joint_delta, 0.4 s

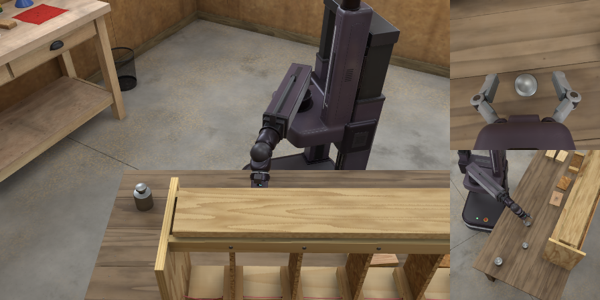R joints -55 3 16 17 -44 157, 383 548 788, 25 71 -66, 94 -33 -1, 70. Torso joints 417. Camera 672 1432 1862, -15 -74 -65, -97 22 -3

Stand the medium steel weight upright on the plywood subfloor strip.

R523503503517517484500
